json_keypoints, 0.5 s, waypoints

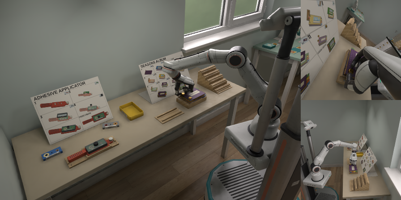R 529 314 56, -2 0 -100, 15 -99 0, 13, tips 25 42 155, 25 90 156, 9 61 105, -14 57 91, -31 56 83. Base. Camera -726 951 924, 80 -24 -54, -32 -95 -4
{"arm": {"points": [531.2, 313.6, 176.0, 526.9, 330.1, 56.0, 531.8, 297.8, 55.9], "thumb": [24.6, 41.9, 154.6], "index": [24.6, 90.4, 156.2], "middle": [9.2, 61.3, 104.7], "ring": [-14.0, 57.2, 91.5], "little": [-31.0, 56.4, 82.8]}, "base": [0.0, 0.0, 0.000]}

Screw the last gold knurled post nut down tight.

{"arm": {"points": [531.7, 314.6, 176.9, 516.2, 321.4, 57.0, 546.4, 308.6, 56.9], "thumb": [23.8, 41.6, 154.6], "index": [24.4, 90.6, 156.8], "middle": [9.2, 61.6, 105.3], "ring": [-14.1, 57.2, 92.7], "little": [-29.9, 55.4, 83.3]}, "base": [0.1, -0.2, 0.000]}
